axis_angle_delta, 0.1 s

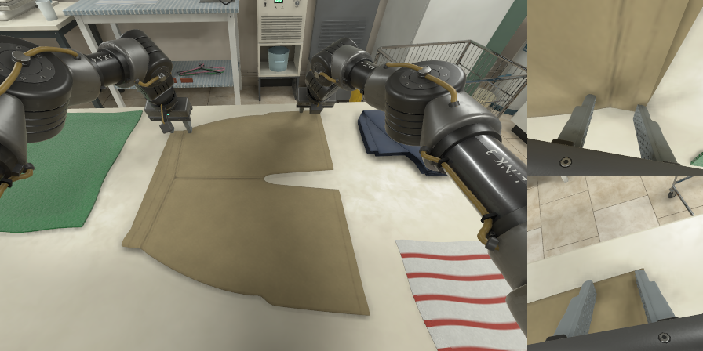R 840 -225 878, 60 -6 -80, -10 -100 0, 46. L 771 194 877, 34 -4 -94, 10 99 0, 45. Base. Head -5 48. Camera 127 -7 1352, 67 -6 -74, -9 -100 0

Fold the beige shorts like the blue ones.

right position: 0.1 0.1 -0.3; rotation: 0.03 1.00 0.07 0.2; gripper: 4.0
left position: 0.1 -0.1 -0.3; rotation: 0.03 1.00 -0.02 0.5; gripper: 4.1
base: 0.0 0.0 0.0
head: -0.1 0.0
